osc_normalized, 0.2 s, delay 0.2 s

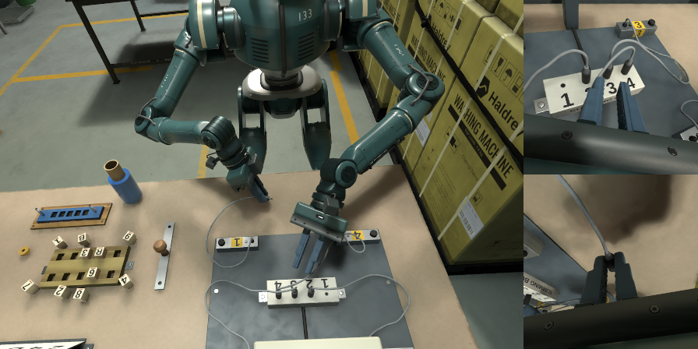R 479 -84 852, 22 40 -89, -97 17 -16, 11. L 687 1 878, 73 -43 -52, -49 -87 3, 17. Base. Camera 956 -38 1493, -65 -5 -76, 2 100 -9

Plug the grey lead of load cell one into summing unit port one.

[0.022, -0.011, 0.109, -0.110, -0.135, 0.163, 1.00, -0.075, 0.249, 0.050, 0.055, 0.101, 0.005, 0.09, 0.000, 0.000, 0.000]
